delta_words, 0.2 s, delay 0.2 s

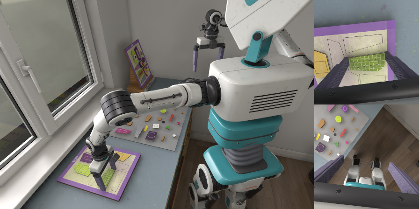R 258 439 935, 0 100 0, 98 0 20, 128. L -267 801 507, 0 100 0, -25 0 -97, 102. Base. Camera 1590, -2 59 81, 100 4 0

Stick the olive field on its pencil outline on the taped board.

R right 0 L down 3 tipaway 0 open 15 B500500500
